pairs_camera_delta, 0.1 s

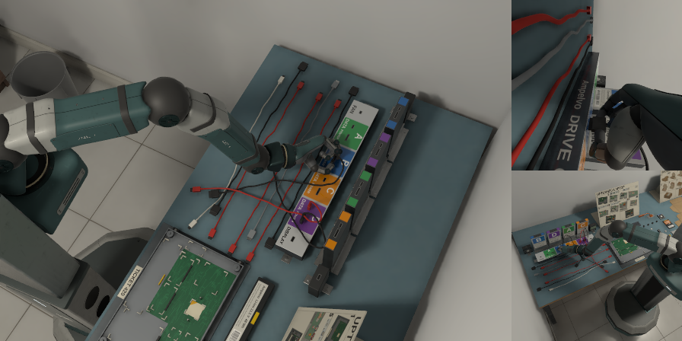R 215 -16 1547, 78 54 31, 54 -84 10, 5, tips 10 34 103, 18 63 107, 6 45 63. Base. Camera 1431, -7 -44 -89

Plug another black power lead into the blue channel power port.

position x=-2 y=+6 z=+9 rotation rx=-0.5 ry=-0.4 rz=+0.2 grip=-5 thumb thumb_x=+10 thumb_y=+23 thumb_z=-12 index index_x=+6 index_y=-25 index_z=-16 middle middle_x=+0 middle_y=+0 middle_z=+0 | base forward=+0 left=+0 turn_left=+0.0
